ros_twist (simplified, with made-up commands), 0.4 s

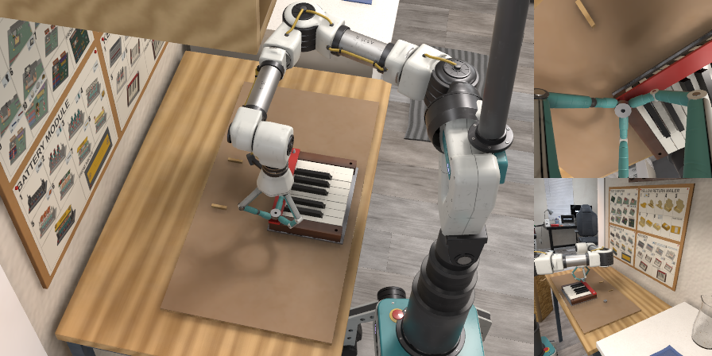R 446 -47 37, -1 0 -100, -97 -26 0, 20, tips 0 -16 167, 14 9 167, -14 9 167. Base. Camera 420 1043 1513, 3 -64 -77, -100 -3 -1

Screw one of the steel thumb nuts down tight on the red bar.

twist: {linear: {x: 0.000, y: 0.001, z: 0.000}, angular: {x: 0.00, y: 0.00, z: -2.07}}
gripper: {position: 0.005}
thumb: {thumb_x: 0.000, thumb_y: 0.000, thumb_z: 0.000}
index: {index_x: 0.000, index_y: 0.000, index_z: 0.000}
middle: {middle_x: -0.001, middle_y: -0.005, middle_z: -0.001}
cmd_vel: {linear: {x: 0.000, y: 0.000}, angular: {z: 0.000}}
